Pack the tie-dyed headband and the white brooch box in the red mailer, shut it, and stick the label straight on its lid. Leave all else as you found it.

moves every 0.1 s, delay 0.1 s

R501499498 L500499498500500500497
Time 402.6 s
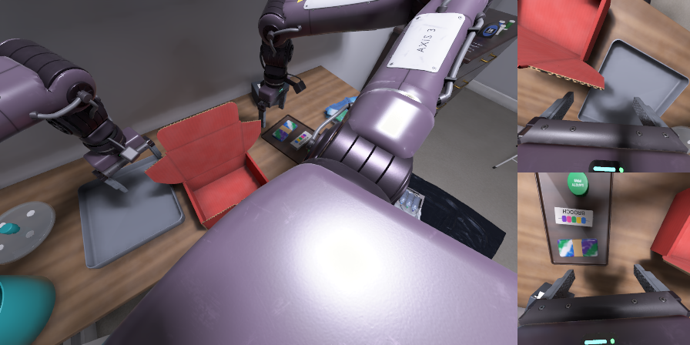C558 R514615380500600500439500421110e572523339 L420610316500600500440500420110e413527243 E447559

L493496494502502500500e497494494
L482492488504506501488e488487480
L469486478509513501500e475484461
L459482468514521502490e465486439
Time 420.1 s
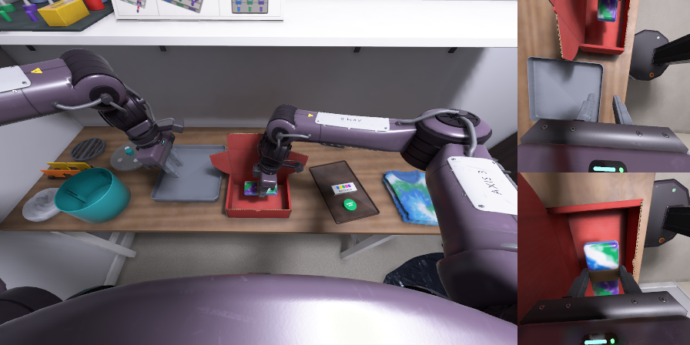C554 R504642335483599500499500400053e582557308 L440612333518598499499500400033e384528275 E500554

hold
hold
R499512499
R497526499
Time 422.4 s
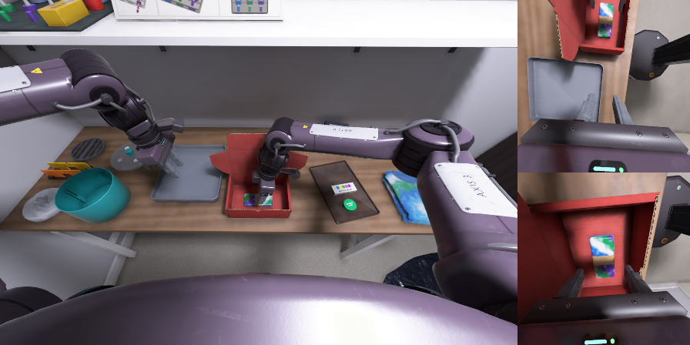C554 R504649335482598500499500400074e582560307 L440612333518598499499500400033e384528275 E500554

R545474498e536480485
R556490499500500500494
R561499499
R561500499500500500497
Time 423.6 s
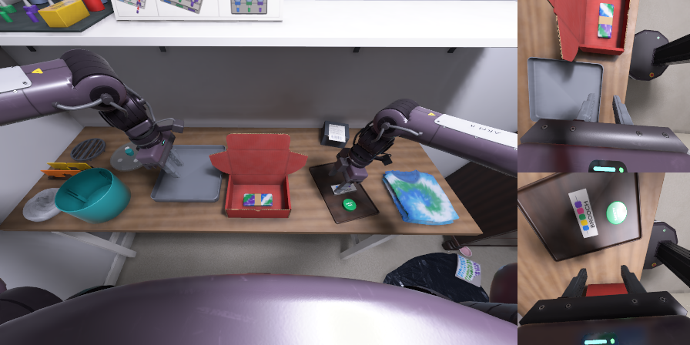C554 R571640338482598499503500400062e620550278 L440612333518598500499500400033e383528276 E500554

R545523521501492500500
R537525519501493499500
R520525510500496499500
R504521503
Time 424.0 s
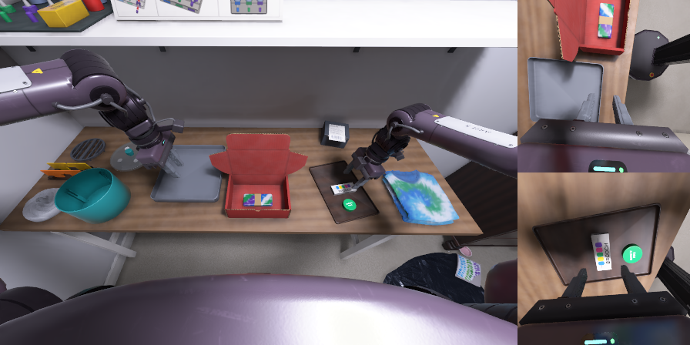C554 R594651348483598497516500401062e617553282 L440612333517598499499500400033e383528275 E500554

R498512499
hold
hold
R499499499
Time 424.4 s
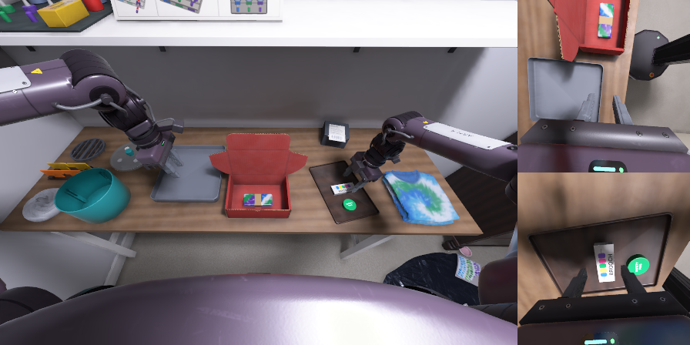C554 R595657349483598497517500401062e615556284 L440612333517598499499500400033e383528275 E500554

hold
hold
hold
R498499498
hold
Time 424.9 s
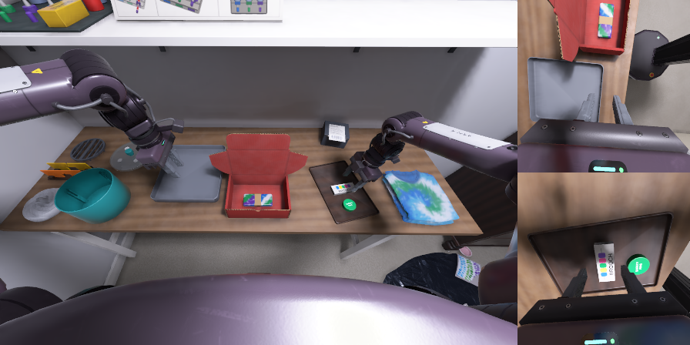C554 R595657349483598497517500401062e615556284 L440612333517598499499500400033e383528275 E500554

R499499499
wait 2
R498510498
R496521497
R496524497500499500500
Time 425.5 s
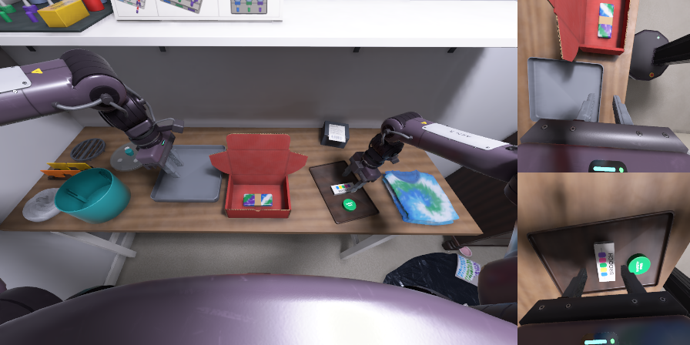C554 R594659349483598497517500401062e615557285 L440612333517598499499500400033e383528275 E500554

R497520498
R497511498
R499503498
hold
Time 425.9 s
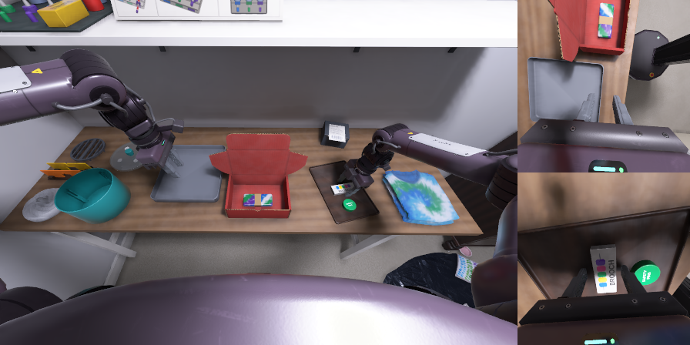C554 R593668349483598496518500402062e613561286 L440612333517598499499500400033e383528275 E500554

R500499498501500500460
R500499499500500500460
R500499499500500500460
R499499499500500500463
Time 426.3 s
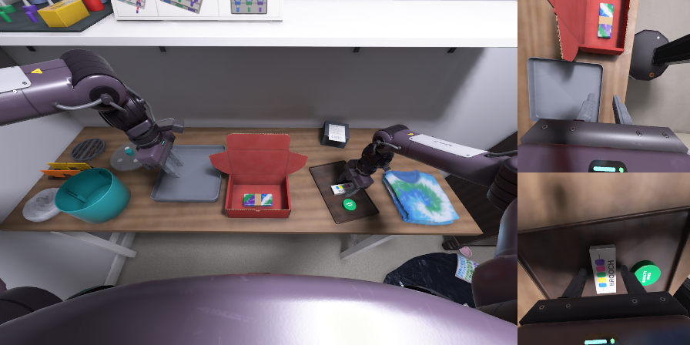C554 R593668349483598497518500402057e613561286 L440612333517598500499500400033e383528275 E500554

hold
R500499499
hold
hold
hold
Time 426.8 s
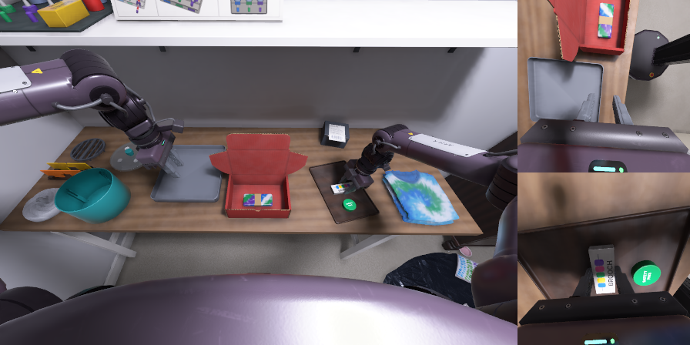C554 R593668349483598497518500402038e613561286 L440612333517598499499500400033e383528275 E500554

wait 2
R499483499e501490500
R498467498500501500500
R489459492500503500500
R477461484500505500500
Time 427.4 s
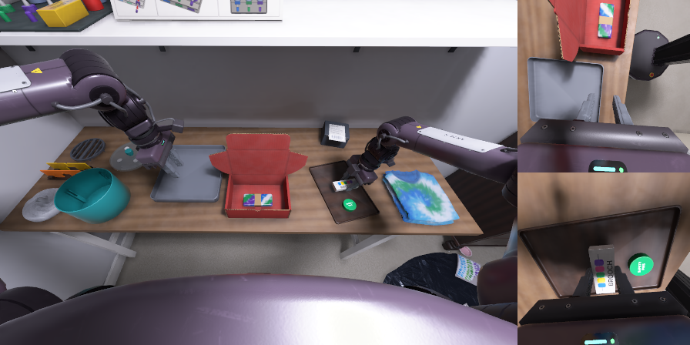C554 R592658348483599497517500401038e615557284 L440612333517598499499499400033e383528275 E500554

R464467478500507500500
R454475475500509500500
R448482477499509500500
R444486481499507501500e493497511
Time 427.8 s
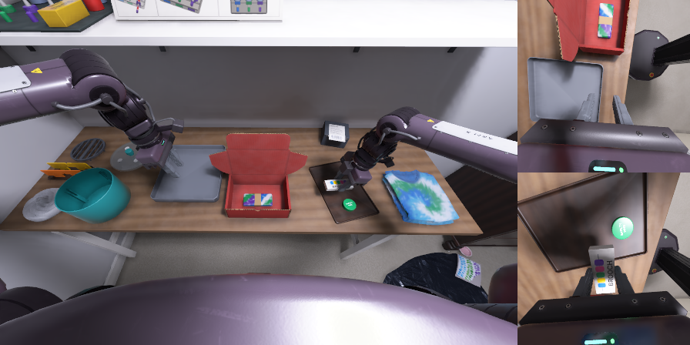C554 R575645339483599500505501400038e620553278 L440612333517598499499500400033e383528276 E500554

R441491487500504501500e486498520
R439494493500502500500e477501529
R438497496e470504534
R438499498e465504535
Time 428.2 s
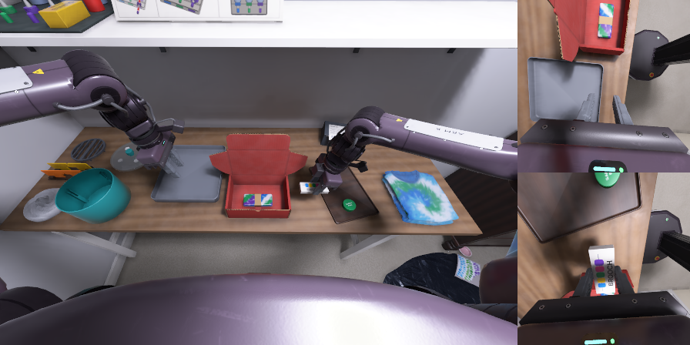C554 R549643335483599500499500400038e615553285 L440613334517598499499500400033e383529276 E500554

R439500499e462505533
R440499500e458505531
R441499499e457505527
R444499498e455504524
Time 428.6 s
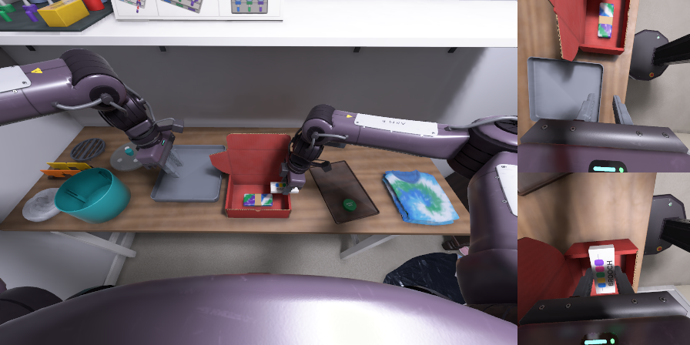C554 R522642335483599500499500400038e599555299 L440612333518598499499500400033e384529275 E500554

R455499499
R468498499
R484499499
hold
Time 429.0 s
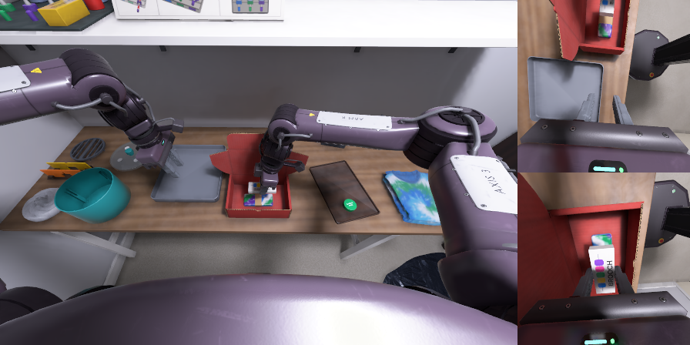C554 R504642335483599500499500400038e583556307 L440612333518598499499500400033e384528275 E500554

hold
hold
hold
hold
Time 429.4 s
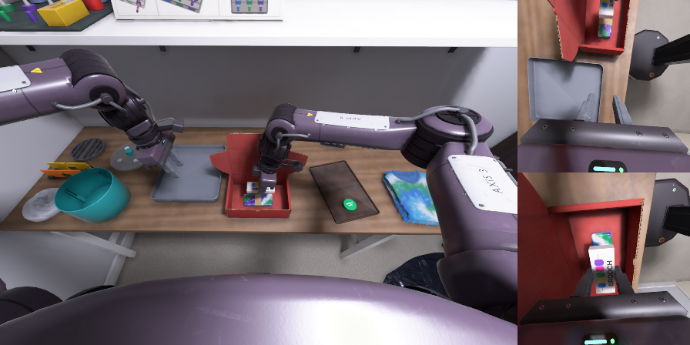C554 R503642335483598500499500400038e582556308 L440612333518598499499500400033e384528275 E500554

hold
R503500498
hold
R502499499
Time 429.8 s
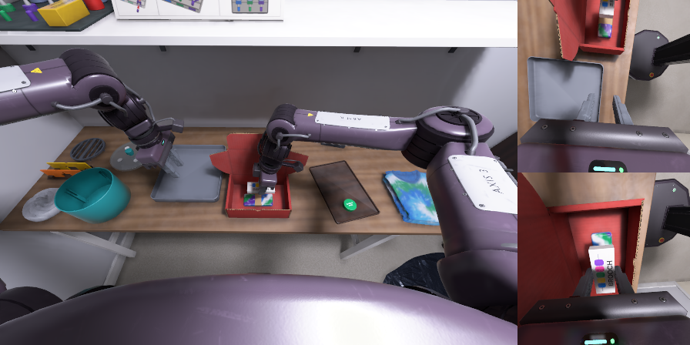C554 R504642335483599500499500400038e582556308 L440612333518598499499500400033e384528275 E500554

hold
hold
R498515499
R496531500
R495538500
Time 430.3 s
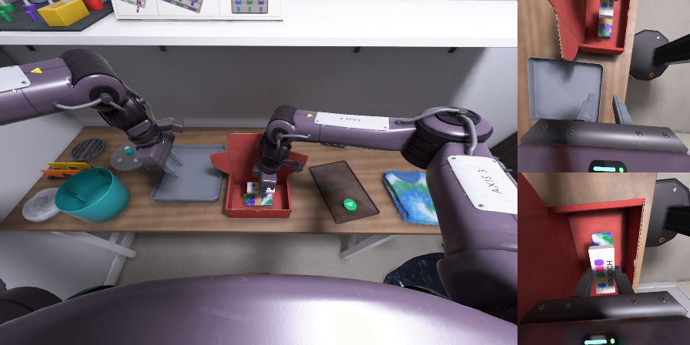C554 R503644335483599500499500400038e581557308 L440612333518598499499500400033e384528275 E500554

R495536500
R498529499
R500519498501500500522
R501509498
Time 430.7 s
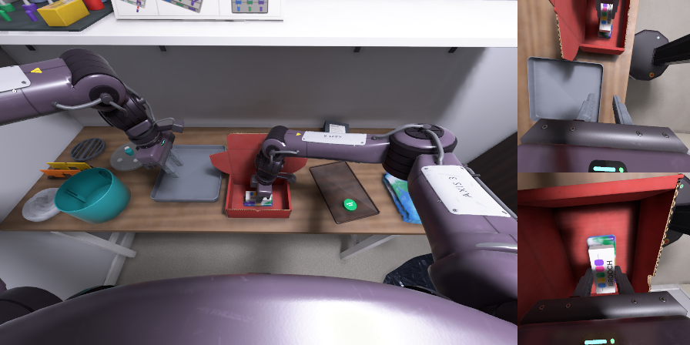C554 R501659335483599500499499400038e577565308 L440612333518598499499500400033e384528275 E500554

hold
hold
hold
hold
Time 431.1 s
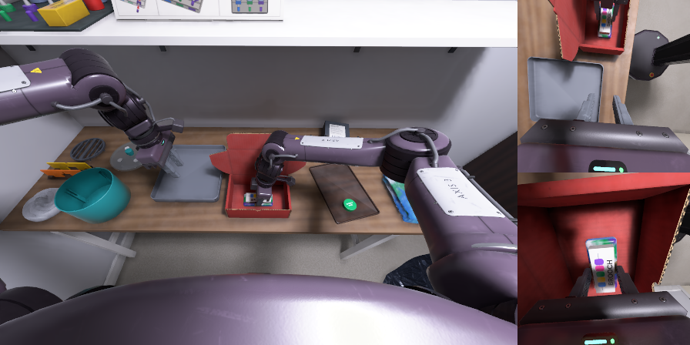C554 R501663335483599500499500400053e577567308 L440612333518598500499500400033e384528275 E500554

hold
hold
R504486499e503490501
R506473499e508483501
R508464499
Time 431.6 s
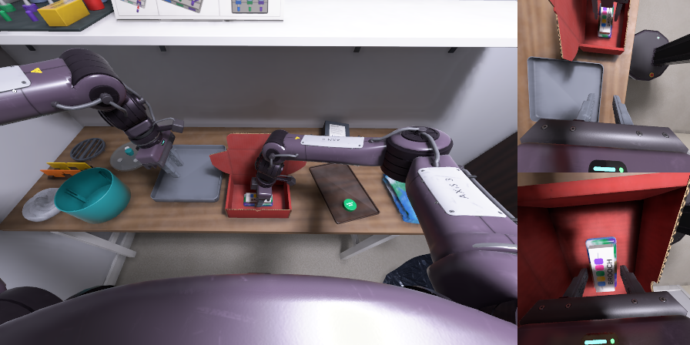C554 R502661335483599500499500400060e578565308 L440612333518598499499500400033e384528275 E500554

R509462498
R507467499
R505476499
R503487499
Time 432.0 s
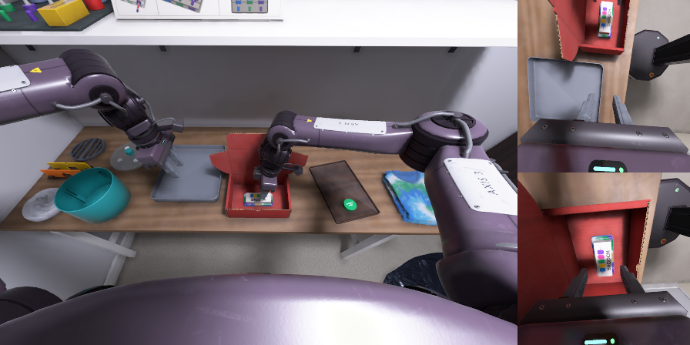C554 R505645335483599501499501400060e582557308 L440612333518598499499500400033e384528275 E500554

hold
hold
B499500500
B490500500
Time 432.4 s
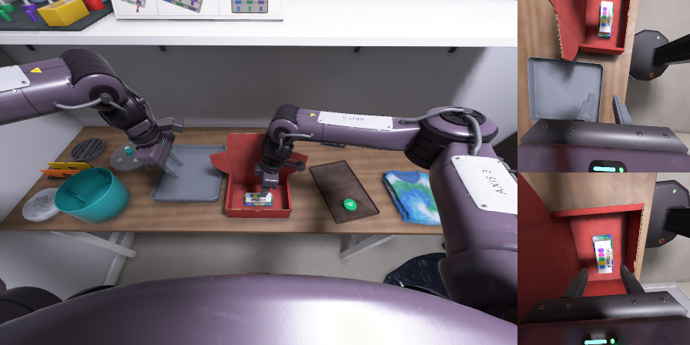C554 R505642335483599500499500400060e583556307 L440612333518598499499500400033e384528275 E500554

B477501500
B467501499
B468501499
B480501500
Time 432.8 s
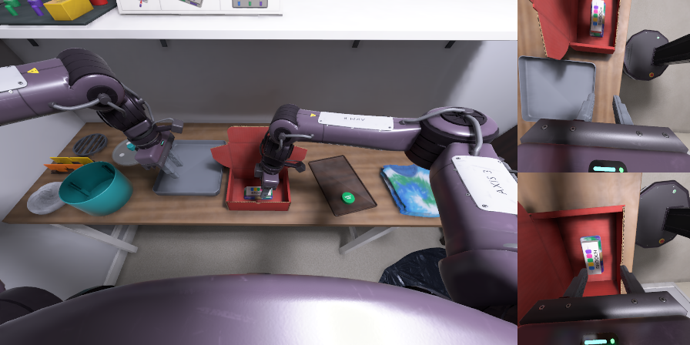C554 R505642334483599500499500400060e584556308 L440612332518598499499499400033e383528275 E500554

hold
hold
hold
hold
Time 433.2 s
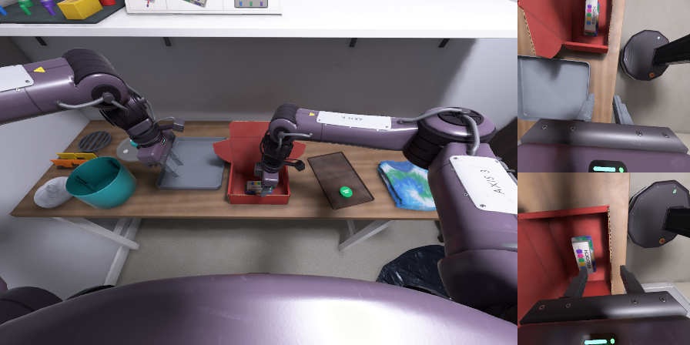C554 R505642336483599500499500400060e583556307 L440612334518598499499499400033e384528276 E500554

hold
hold
hold
hold
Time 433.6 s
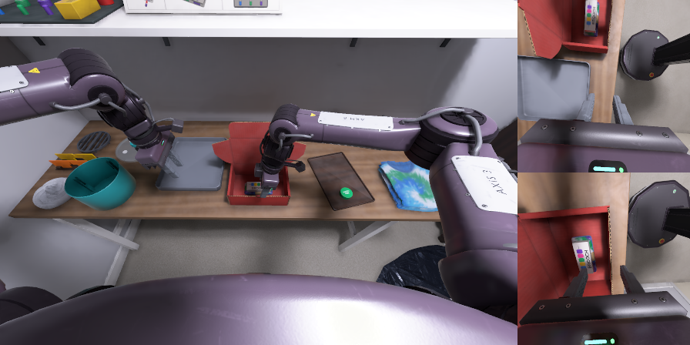C554 R505642335483599501499501400060e583556308 L440612333518598500499500400033e384528276 E500554

hold
R502499499500499500500
R507492494502491499500 L504497501
R514484490505482499495 L506494505
